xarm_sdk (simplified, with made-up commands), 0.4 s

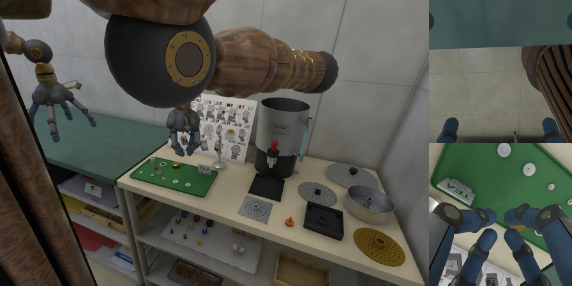R 499 -10 118, 1 0 -100, 13 99 0, 21, tips 0 -20 179, 19 0 179, 0 20 179, -20 0 179. L 354 475 188, 1 0 -100, 68 -74 0, 195, tips 0 110 179, 110 0 179, 0 -110 179, -110 0 179. Base. Camera -147 -403 548, 82 34 -46, 39 -92 2
right.set_servo_cartesian([498.5, -10.4, 118.5, -179.9, 0.5, 172.5])
right.set_gripper_position(92)
right.move_thumb(0.0, -20.4, 178.5)
right.move_index(19.5, 0.3, 178.6)
right.move_middle(0.2, 20.3, 178.5)
right.move_ring(-20.0, 0.1, 178.7)
left.set_servo_cartesian([354.3, 475.4, 188.3, 179.9, -0.5, 42.6])
left.set_gripper_position(850)
left.move_thumb(0.0, 109.8, 178.8)
left.move_index(109.8, 0.0, 178.8)
left.move_middle(0.0, -109.8, 178.8)
left.move_ring(-109.8, 0.0, 178.8)
base.move(0.0, 0.0, 0.0)

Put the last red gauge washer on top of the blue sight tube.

right.set_servo_cartesian([480.6, 76.5, 70.5, -180.2, 0.2, 180.0])
right.move_thumb(0.0, -20.1, 178.2)
right.move_index(20.1, 0.3, 178.5)
right.move_middle(0.3, 20.4, 178.5)
right.move_ring(-20.2, 0.1, 178.5)
left.set_servo_cartesian([354.4, 475.3, 188.1, 179.8, -0.5, 42.6])
